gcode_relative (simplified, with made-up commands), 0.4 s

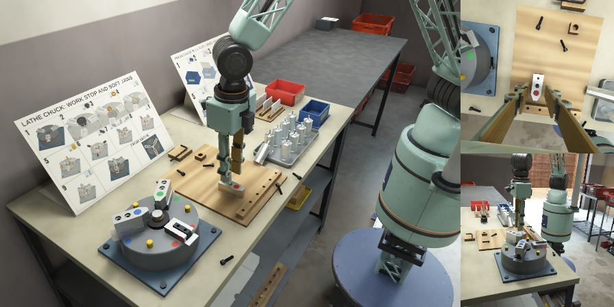R 515 500 93, 0 0 -100, 1 -100 0, 42. Base. Camera 94 1133 701, 45 -67 -58, -83 -56 1

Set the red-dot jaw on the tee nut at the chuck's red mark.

G91 G1 X0.1 Y0.0 Z-15.1
